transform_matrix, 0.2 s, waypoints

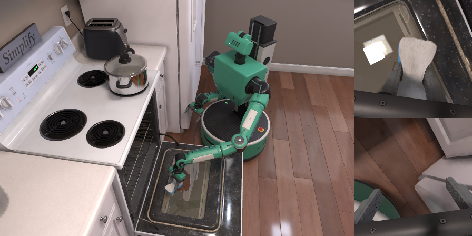R 323 -191 342, 30 -26 -92, 33 -87 35, 110. L 819 280 355, 34 5 -94, 16 -99 0, 37. Camera 1340 1152 1898, -40 -61 -68, -82 56 -3
right matrix: 0.893 0.331 0.303 0.323 0.411 -0.875 -0.256 -0.191 0.181 0.354 -0.918 0.342; gripper: 0.110
left matrix: 0.925 0.164 0.342 0.819 0.155 -0.986 0.054 0.280 0.346 0.003 -0.938 0.355; gripper: 0.037

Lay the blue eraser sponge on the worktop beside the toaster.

right matrix: 0.894 0.331 0.303 0.323 0.411 -0.875 -0.256 -0.191 0.180 0.354 -0.918 0.342
left matrix: 0.927 0.130 0.351 0.792 0.123 -0.992 0.041 0.279 0.353 0.005 -0.936 0.405; gripper: 0.035
